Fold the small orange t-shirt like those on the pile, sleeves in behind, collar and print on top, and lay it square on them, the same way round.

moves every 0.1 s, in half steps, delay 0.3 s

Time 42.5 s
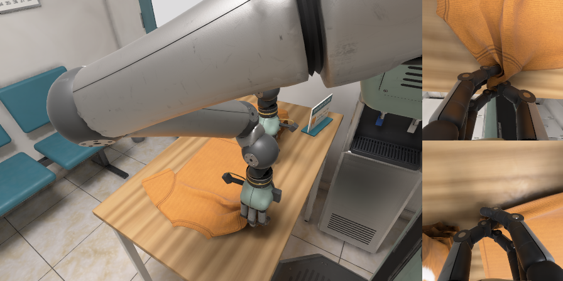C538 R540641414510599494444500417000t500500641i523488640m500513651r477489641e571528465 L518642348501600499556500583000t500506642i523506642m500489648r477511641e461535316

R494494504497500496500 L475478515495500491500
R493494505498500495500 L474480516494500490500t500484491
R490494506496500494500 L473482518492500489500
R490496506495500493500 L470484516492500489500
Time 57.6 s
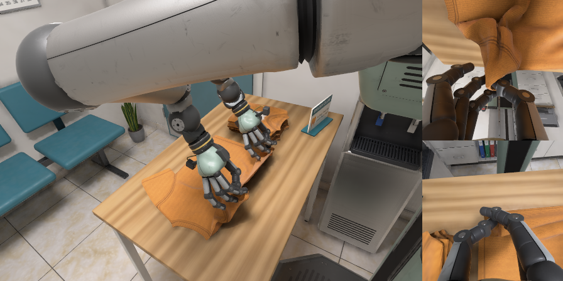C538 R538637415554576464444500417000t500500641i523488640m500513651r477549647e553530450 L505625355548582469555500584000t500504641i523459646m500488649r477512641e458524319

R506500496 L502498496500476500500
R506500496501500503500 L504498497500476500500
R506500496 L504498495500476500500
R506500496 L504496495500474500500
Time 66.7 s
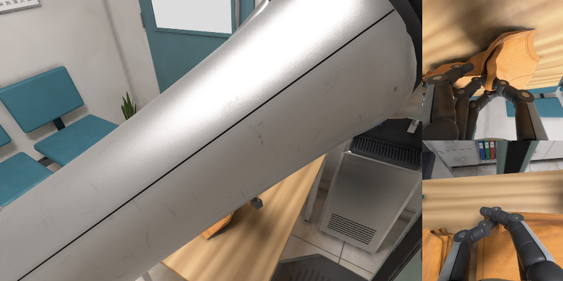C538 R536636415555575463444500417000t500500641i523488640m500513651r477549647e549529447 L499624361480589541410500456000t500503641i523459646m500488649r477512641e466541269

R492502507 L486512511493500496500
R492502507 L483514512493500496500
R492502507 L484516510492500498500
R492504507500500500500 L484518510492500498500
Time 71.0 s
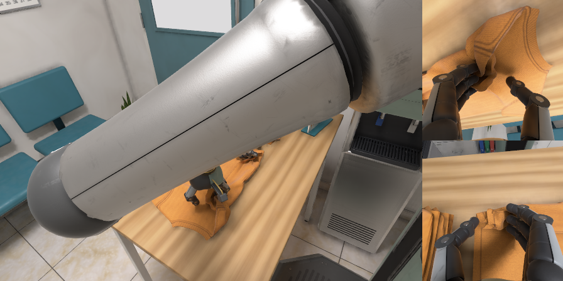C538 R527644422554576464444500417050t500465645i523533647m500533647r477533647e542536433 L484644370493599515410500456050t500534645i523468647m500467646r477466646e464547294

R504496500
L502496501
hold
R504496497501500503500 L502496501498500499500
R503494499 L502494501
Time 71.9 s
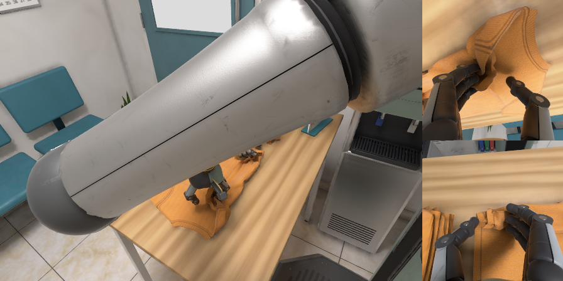C538 R527644422553577465444500417050t500465645i523533647m500533647r477533647e543535435 L484643370493599514410500456050t500534645i523468647m500467646r477466647e464546294

R499486506505500507500 L496486503496506500500
R497484505506500510500 L496484505496510500500e491484518
R497482505509500513500 L496480505496516498500
R497478505510500516500 L497478505495520497500
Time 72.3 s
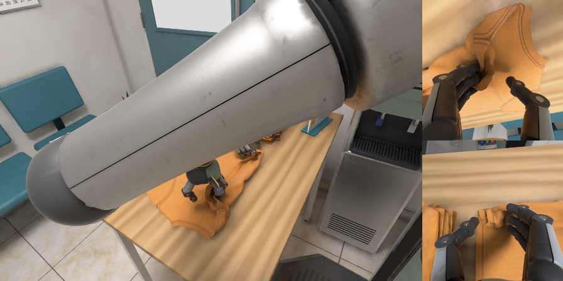C538 R526641423549581468445500417050t500465645i523533647m500533647r477533647e545531441 L482641371494599512410500457050t500534645i523468647m500467646r477466647e463545296

R498476504510500516500 L496476505494520499500
R496474505510500516500 L495472506496520500500
R496472505508500515500 L493470505496520500500
R493470505510500516500 L493468505495522497500e490474520
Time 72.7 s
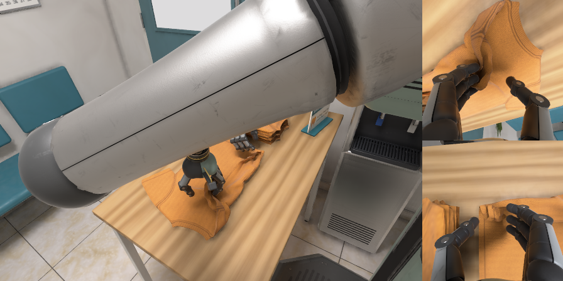C538 R524637425540588474445500417050t500465645i523533647m500533647r477533647e551526450 L481637372496599509405499469050t500534645i523468647m500467646r477467647e461542299

R495470506510502516500 L493466505495522497500e487460527
R497474505507502512500 L496474505496516500500e489464523
hold
L502496501
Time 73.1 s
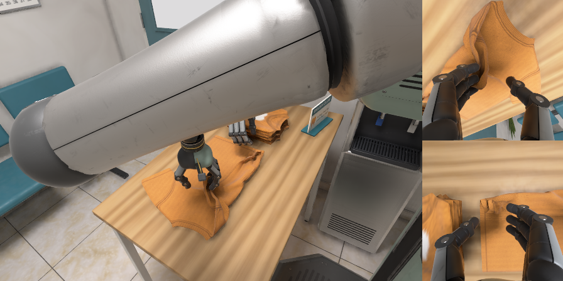C538 R522631426529594481445500417050t500465645i523533647m500533647r477533647e557520457 L479630373499600506401500484050t500534645i523468647m500467646r477467647e459537302

L501498498
hold
hold
hold
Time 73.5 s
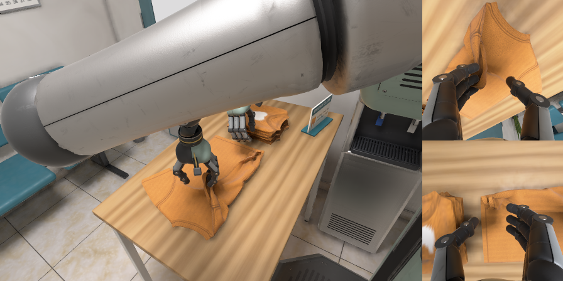C538 R522629427525595482444499417050t500465645i523533647m500533647r477533647e560517460 L479628374499600505401499489050t500534645i523468647m500467646r477467647e458532305

R501500498
hold
hold
hold
L497504501
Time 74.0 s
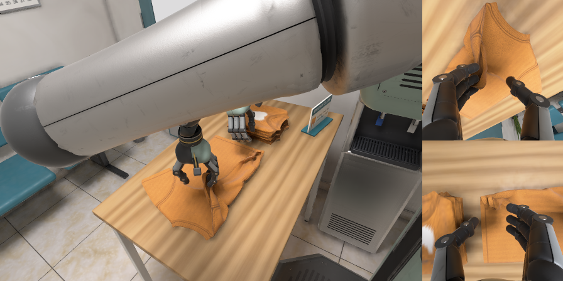C538 R522629427525595482444499417050t500465645i523533647m500533647r477533647e560517460 L479628373499600505401499489050t500534645i523468647m500467646r477467647e458532305

L492512503498500499500
L488518503
L488520503
L488522503
L488524503498500499500
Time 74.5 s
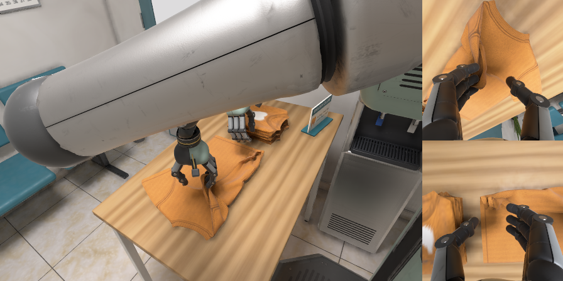C538 R522629426525595482444499417050t500465645i523533647m500533647r477533647e559517460 L477630374499600504401500489050t500534645i523468647m500467646r477467647e458533305

L489526504
L492528503498500499500
L493526501496500500500
L495522502
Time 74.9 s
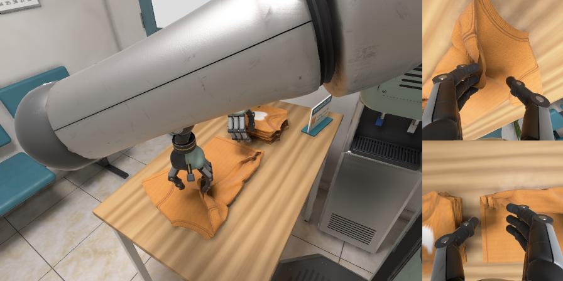C538 R522629426525595482444499417050t500465645i523533647m500533647r477533647e559517460 L474635375500600503401500489050t500534645i523468647m500467646r477467647e459535306

L497516501
L498514499498500499500
hold
hold
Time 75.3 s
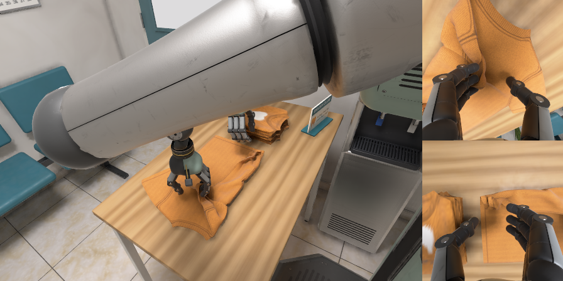C538 R522629427525595482444499417050t500465645i523533647m500533647r477533647e559517460 L472641375500600501401500489050t500534645i523468647m500467646r477467647e460538309

L503498499
hold
Lr500489500
Lr500485500
Lr500486500
Lr500490500
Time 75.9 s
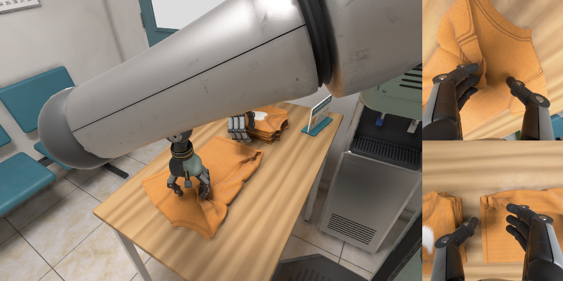C538 R522629427525595482444499417050t500465645i523533647m500533647r477533647e559517460 L472643375501600500401501489050t500534645i523468647m500467646r477466647e461539310

Lr500494501
Lr500495501
Lr500495501
Lr500495501
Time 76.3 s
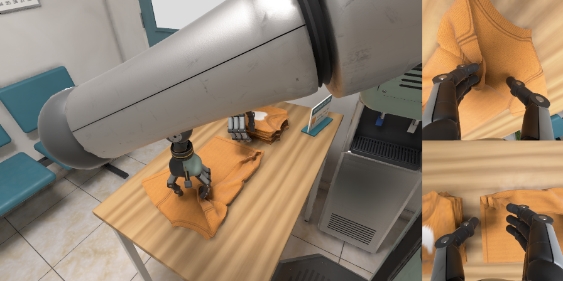C538 R522629427525595482444499417050t500465645i523533647m500533647r477533647e559517460 L472643375501600500401501489050t500534645i523468647m500467646r477451647e461539310

Lr500495500
Lr500495500
Lr500495500
Lr500495500
Lr500495500
Lr500495500
Lr500495500
Lr500495500
Lr500495499
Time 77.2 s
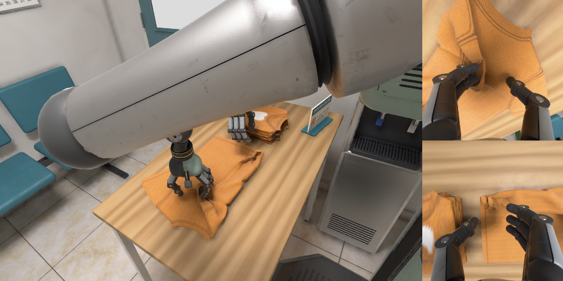C538 R522629427525595482444499417050t500465645i523533647m500533647r477533647e559517460 L472643375501600500401501489050t500534645i523468647m500467646r477436648e461539310

Lr500494499
hold
Lr500497499
hold
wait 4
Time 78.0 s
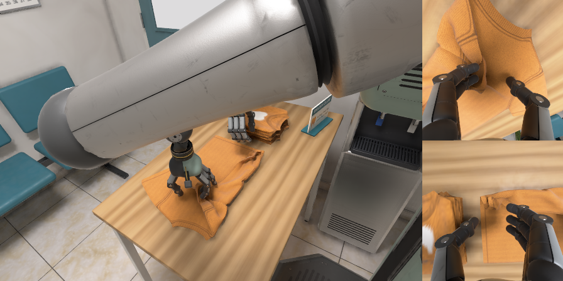C538 R522629427525595482444499417050t500465645i523533647m500533647r477533647e559517460 L472643375501600500401501489050t500534645i523468647m500467646r477426647e461539310

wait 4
R500494500502494501500t500502500i500498500m500499500r500498500 L501488498500502500500t500498499i500502499m500501500r500502500
R499492502503488504500i500499500r500499500 L500476500m500503500r500505500
R496490503504486506500t500508498i500496499m500496499r500496499 L500468500501504503500i500502500r500508500
R496488503504486506500t500502500i500498500m500498500r500498500 L500466500t500499500r500510500
R496488505504484506500t500505499i500497500m500497500r500497500 L500466500500504500500r500510499
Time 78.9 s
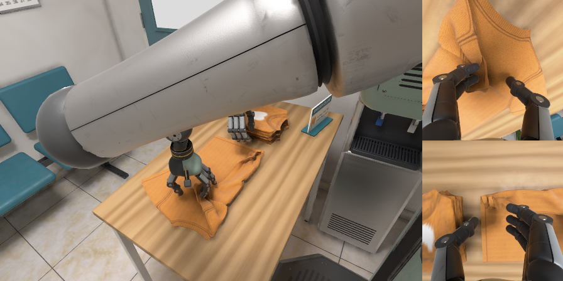C538 R521629427525595484447500415049t500466645i523532647m500533647r477532647e559517460 L472641375501600500400501490049t500533645i523469646m500467646r477428647e461538310

R495488506502484505500t500499500i500499500m500500501r500500501 L500466500500504500500m500501500r500510500
R492486507504482506500r500501500 L499466502500506500500r500510500
R489484508504482506500r500501500e489478495 L498466504500506500500r500511500e490466511
R488482510504478506500i500501500 L496466503500510500500r500512500e489458514
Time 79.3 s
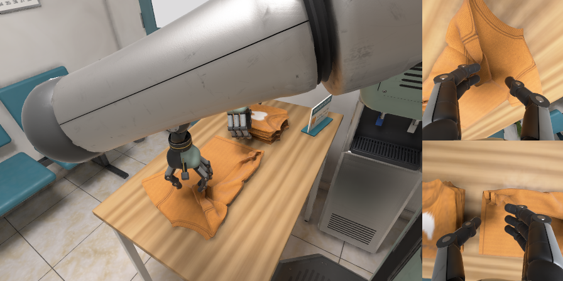C538 R520627428523597489457500410042t500470645i523530647m500530646r477529647e559514460 L471634375500600500400500493045t500532645i523470647m500469646r477440646e459535309

R488480512502474505500 L494466504500514500500r500512500e492466512
R483478512501470507500 L488466505500516500500r500511500e495474511
R480478515501468507500 L481466511500518500500r500511500e495466515
R478476518499466506500 L475468515500520500500r500511500e495458520
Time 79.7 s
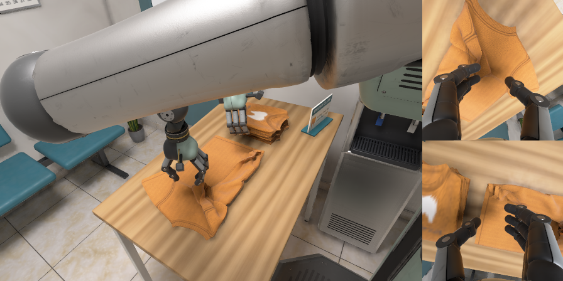C538 R517624430520598495472500404043t500469644i523530646m500530647r477530647e557510459 L470627376500600500400500500045t500532645i523470647m500470646r477453647e457528310

R475474519499466506500 L472468517500520500500t500497500i500502500m500501500r500499500
R472474520501468507500 L468470520500520500500t500493499i500503500m500504500r500499500
R472476520501468507500 L465470521500520500500t500500501i500499500m500500501r500503500
R472478520498466508500 L464472520499520502500t500502500i500499500m500499500
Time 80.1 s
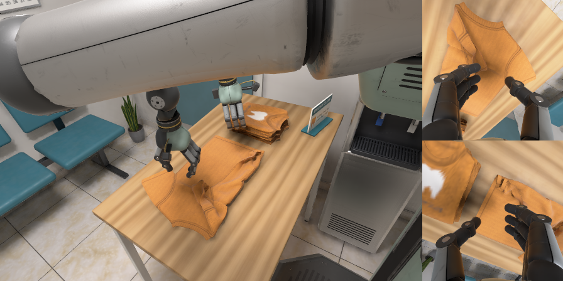C538 R512619434516599499497499400044t500469644i523530646m500530647r477530647e556504458 L465620379500600500401500514045t500532645i523470647m500470646r477466647e456520312

R473480518498466508500 L464476520499520502500r500505500
R474480521501468507500 L468482520500520500500r500503500
R477484520499468506500 L468484520500518500500r500502500
R479486516498468504500 L469486518500518500500
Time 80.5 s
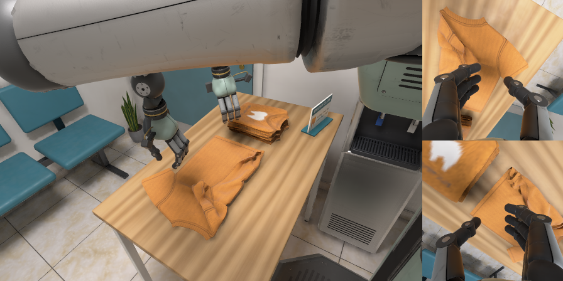C538 R505614439510599501522499403044t500469644i523530646m500530647r477530647e555499457 L457614383500600500404500529042t500530645i523471647m500470647r477467647e456515315

R479488516498466504500 L470486516500518500500
R480488515497468505500e498508499 L472488517502516501500
R481490515498470504500 L472488517501514503500
R483492516498470504500 L472490517499514502500
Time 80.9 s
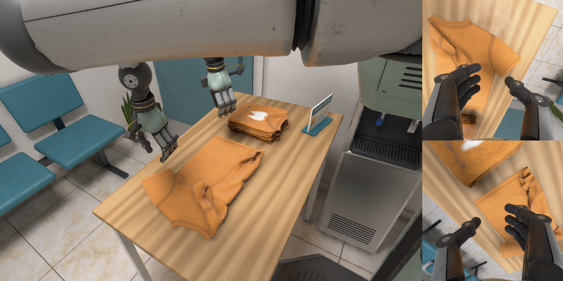C538 R499611443506600502546499411044t500469644i523530646m500530647r477530647e555496457 L450611388500600500409500542044t500532645i523471647m500470646r477469647e456512320

R482492514498472504500e494502495 L474492516500514500500
R485492513498474504500e501514503 L475494515500514500500
R486494511498474504500 L477494515502514501500
R488496510499478502500 L478496514502510501500
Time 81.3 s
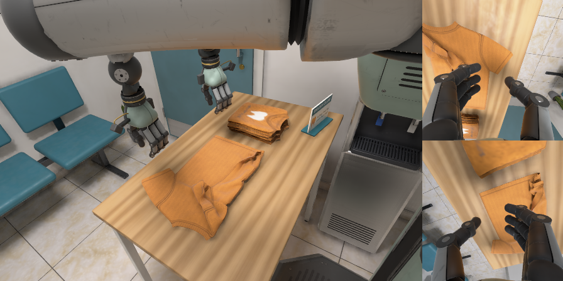C538 R495609447503600502566500424044t500469644i523530646m500530647r477530647e554495456 L443609392500600500415500552044t500532645i523471647m500470646r477470647e458510325

R489494508499480502500 L481496511500510500500
R494496504499488502500
L500498500
hold
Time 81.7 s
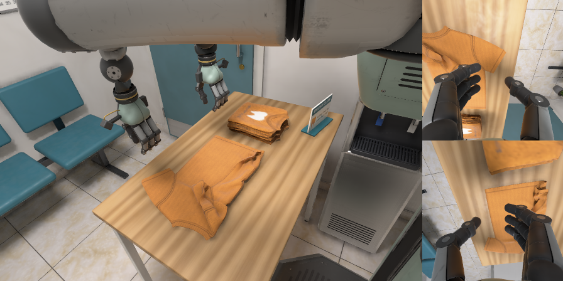C538 R491608449501600501578500438044t500469644i523530646m500530647r477530647e554497456 L437608395500600500420500560044t500532645i523471647m500470646r477470647e459510329

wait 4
L504498497
hold
R503498499
hold
hold
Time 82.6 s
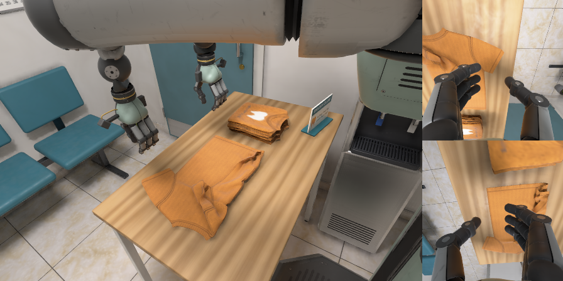C538 R490608450500600500580500440044t500469644i523530646m500530647r477530647e554496456 L436608396500600500421500561044t500532645i523471647m500470646r477470647e460510331

R506502483 L512504488
R512508466 L523510480
R515514452 L529516472500498500500
R515514447 L532520467
R516518441 L537524465500498500500
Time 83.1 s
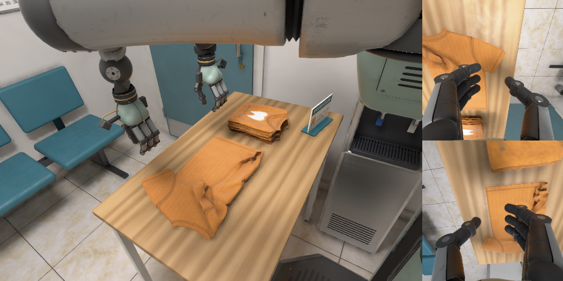C538 R491609447500600500580500440044t500469644i523530646m500530647r477530647e554496456 L438609394500600500421500561044t500532645i523471647m500470646r477470647e459510330

R519524438 L540528464500498500500
R521528434 L541532462500498500500
R519528434 L541532462500496500500e495514473
R520532432 L542536460
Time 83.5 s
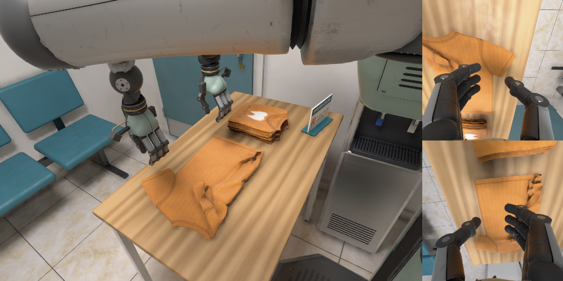C538 R494613435500600501580500440044t500469644i523530646m500530647r477530647e553499455 L445614387500600500420500560044t500532645i523471647m500470646r477470647e457512322

R521536434 L543538458500498500500
R522540437 L542538460500496500500
R520538441 L538538463
R521540443e479532474 L535540464500498500500
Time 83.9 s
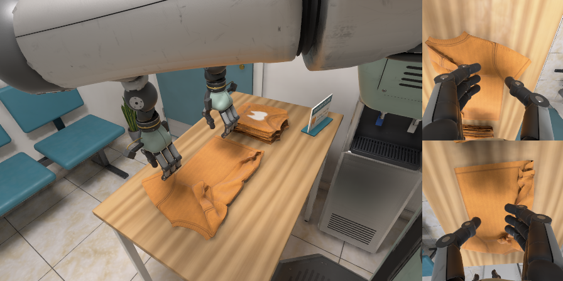C538 R498620421500600501580500440044t500469644i523530646m500530647r477530647e550504453 L454622379500600500419500559044t500532645i523471647m500470646r477470647e456516315

R521542448e483532476 L536542467500498500500
R517538455e486534478 L533538469500496500500
R517538457e485534475 L530536470
R516540463e487532476 L527536473500498500500
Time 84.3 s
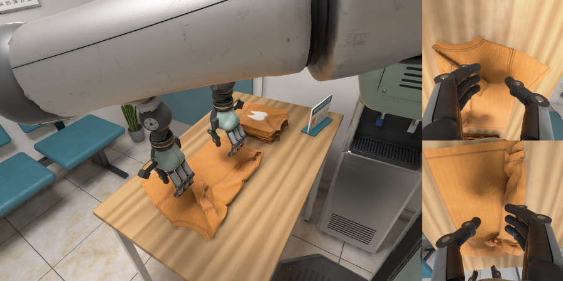C538 R502629408500600501580500440044t500469644i523530646m500530647r477530647e545511448 L462632371500600500418500557044t500532645i523471647m500470646r477470647e455521309

R516540468 L525536476500496500500
R514536476 L520532481500496500500
R512534479 L517528484
R511528483 L515524487500498500500
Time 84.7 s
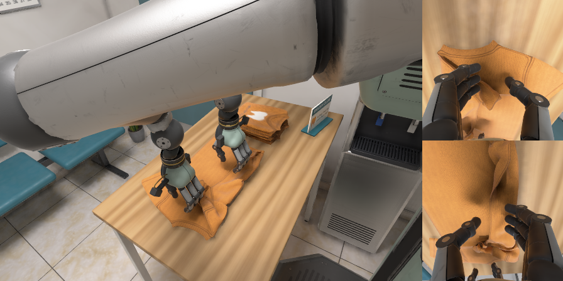C538 R505639399500600501580500440044t500469644i523530646m500530647r477530647e542518442 L468640365500600500416500555044t500532645i523471647m500470646r477470647e456527305

R509522486e506528496 L512518490
R505512494 L508510493
hold
hold
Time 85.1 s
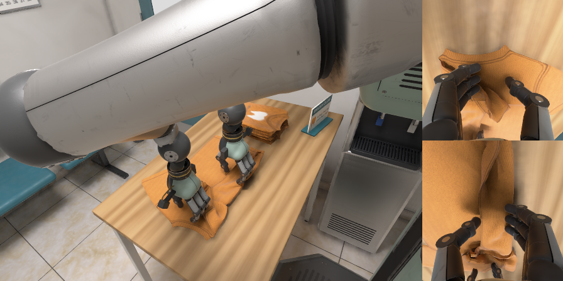C538 R507646394500600501580500440044t500469644i523530646m500530647r477530647e541525439 L471647361500600500415500553044t500532645i523471647m500470646r477470647e457531303

hold
hold
hold
L503498504
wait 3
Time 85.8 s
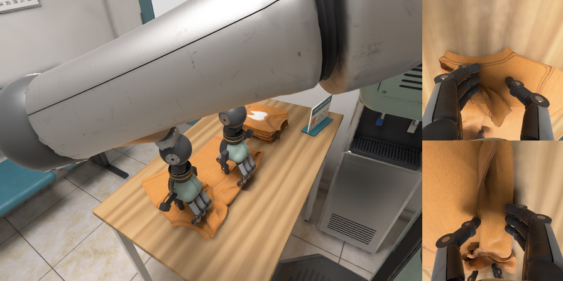C538 R507647394500600501580500440044t500469644i523530646m500530647r477530647e542527439 L471648361500600500415500553044t500532645i523471647m500470646r477470647e457532303

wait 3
R502502501 L502500501
R502508501499500502500 L502504501499498502500
R503512499 L504508500
R504512502497502501500 L504510500
R504510502m500499499 L503510499
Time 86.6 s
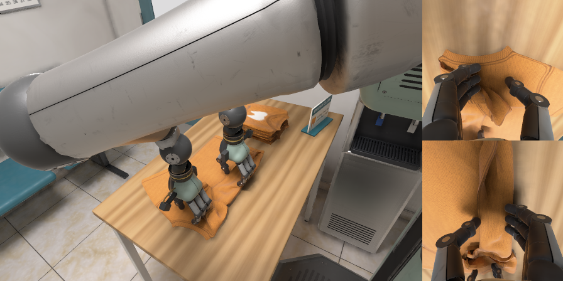C538 R507647394500600501580500440044t500469644i523530646m500530647r477530647e542527439 L471648361500600500415500553044t500532645i523471647m500470646r477470647e458532303

R502504501
R502500501 L502502501
hold
R502502501
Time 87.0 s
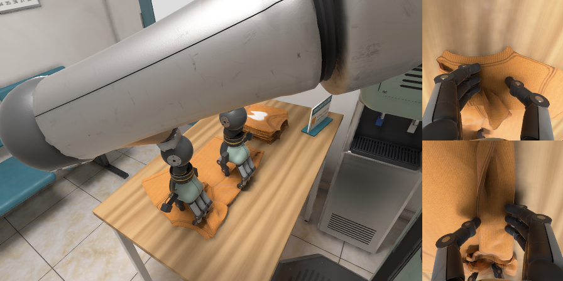C538 R507649394500600499580500440043t500469644i523530646m500530647r477530647e543529439 L471649361500600500415500553044t500532645i523471647m500470646r477470646e458533304

L503500499r500500501
hold
hold
R502502501502500501500m500499501 L502502501r500500501
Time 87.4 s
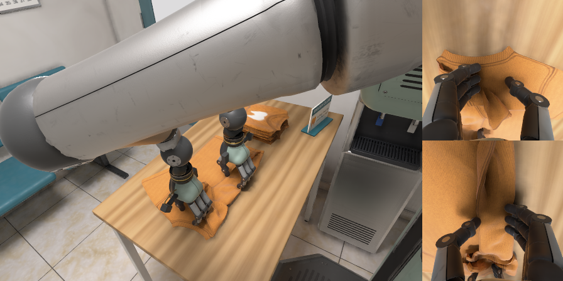C538 R507649394500600499580499440043t500469644i523530646m500530646r477530647e543529439 L471649361500600500415500553044t500532645i523471647m500470646r477470646e458533304

hold
hold
Ri500500501
L498502499
R502500501 L496502498500502500500
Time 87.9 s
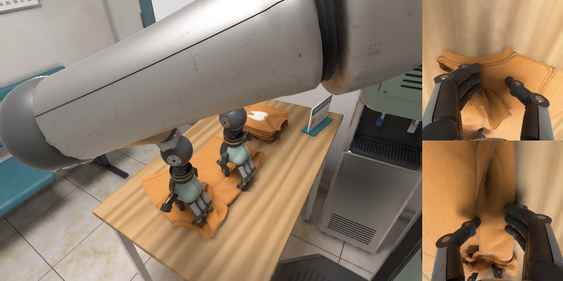C538 R507649394500600499580500440043t500469644i523530646m500530647r477530647e543529439 L471649361500600500415500553044t500532645i523471647m500470646r477470646e458533304

L494502495500504500500r500500501
R502502501 L490502493501506503500
L488500492501508503500
L488502492499508502500
Rr500499500 L488502492499506502500
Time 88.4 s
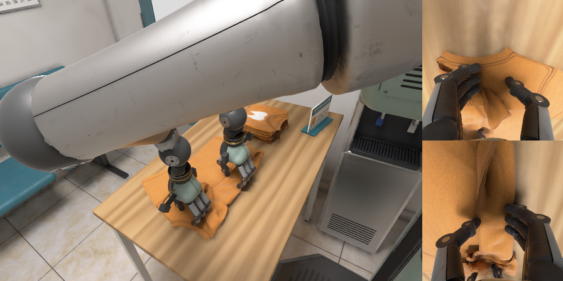C538 R507649394500600499580500440043t500469644i523530647m500530647r477530647e543529439 L470649361501600500416501554044t500532645i523471647m500470646r477470647e458532303

Ri500501500 L488502492499506502500
L486502491499508502500
Ri500501500 L486500491499508502500
Ri500501499 L488502492499506502500
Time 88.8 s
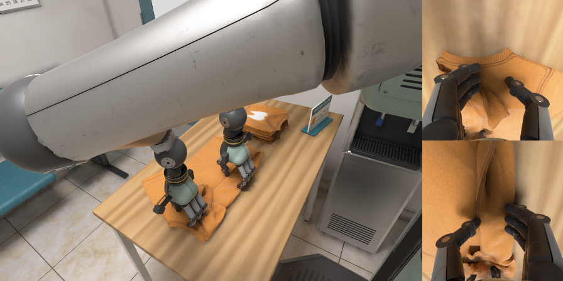C538 R507649394500600499580500440043t500469644i523530647m500530647r477530647e543529439 L468649360501600500419500558044t500532645i523471647m500470646r477470647e457532302

Rm500499499 L490500493501506503500
L492500494501506503500r500500499
Rr500500499 L493500496
L496500498499502502500
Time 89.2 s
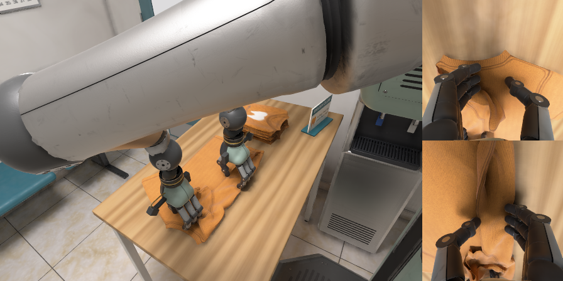C538 R507649394500600499580500440043t500469644i523530647m500530647r477530647e543529439 L465649358501600500422501562044t500532645i523471647m500470646r477470647e457531301

Rr500501500
Ri500500501m500500501
hold
R504500502
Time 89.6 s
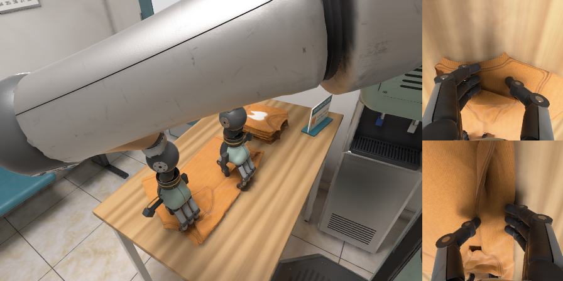C538 R507649394500600499580500440043t500469644i523530646m500530646r477529646e543529439 L463650357500600500424500565044t500532645i523470647m500470646r477470646e457530300

R504492502 L502490501r500500501
R505482503r500500501 L502482501
R507476504 L501480503
R509474504 L501480503500498500500
R511478505502498501500 L501480503
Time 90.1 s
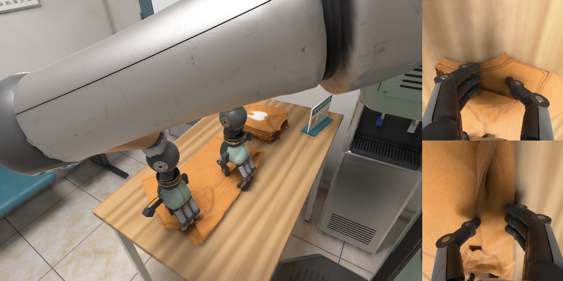C538 R508649394500600499580500440043t500469644i523530647m500530647r477530646e543529439 L463649357500600500424500565044t500532645i523470647m500470646r477470646e457530300

R512480508 L500480504
R514482509 L498482508
R517484511 L495482511
R525486517 L489482517
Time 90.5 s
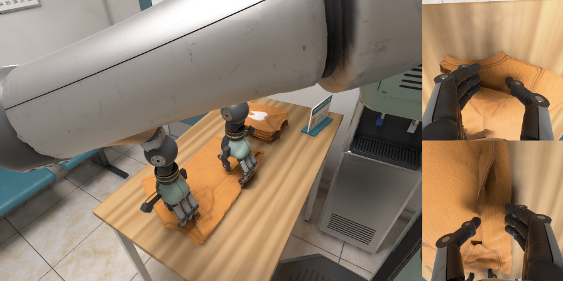C538 R509644395499600500580501440043t500469644i523530647m500530647r477530647e543525441 L463645358500600500423500564044t500532645i523470647m500470646r477470647e456528299

R532486522 L485482522
R536486526 L480484528
R540488528500498500500 L478484532
R541490529 L475486537
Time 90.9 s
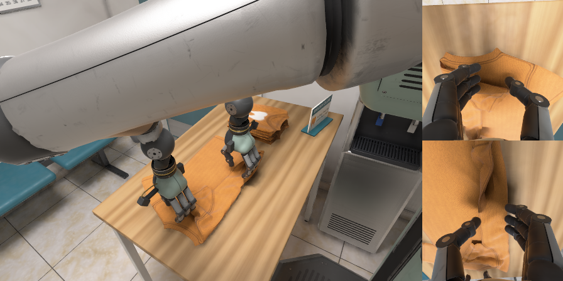C538 R512640397499600500580501440043t500469644i523530647m500530647r477530647e546523445 L461641360500600500423500564044t500532645i523470647m500470646r477470647e456526300

R541490531 L473488538
R535494528e524486525 L474490536
R532496527501498498500 L472492535
R524500523 L473496533
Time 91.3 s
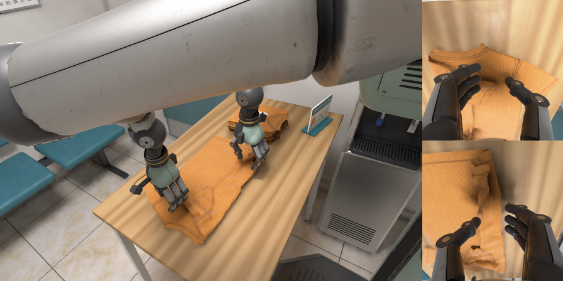C538 R520638403499600500581501441043t500469644i523530647m500530647r477530647e552520453 L456638367500600500423500564044t500532645i523470647m500470646r477470647e456525306

R519506520500498500500e528514520 L475498532
R517514520e534528521 L476500535
R515520519500498500500 L475500537
R515524519500498500500 L476502535
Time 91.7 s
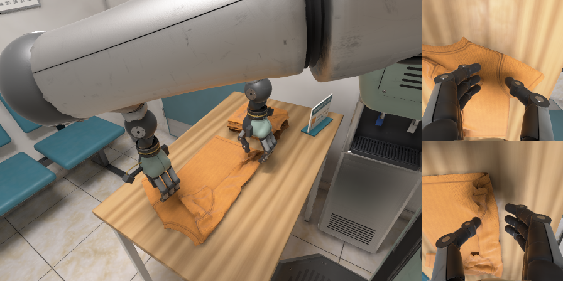C538 R527637409500600501581501442043t500469644i523530647m500530647r477530647e556518457 L449637375500600500423500564044t500532645i523470647m500470646r477470647e457525313

R510522516500498500500 L476504531
R507520512500498500500 L477502529
R505516509500498500500e515520505 L480502528
R498510508e519522507 L484504523
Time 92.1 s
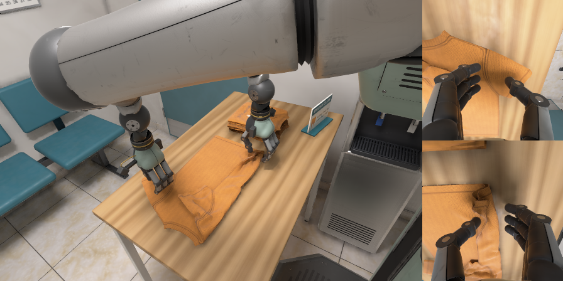C538 R530641414500600500582500443043t500469644i523530647m500530647r477530647e562522461 L443637383500600500423500564044t500532645i523470647m500470646r477470647e459526322

R496506509e512516503 L487504522
R490504511 L488504521
R487504514 L489506517
R484502514 L491506514
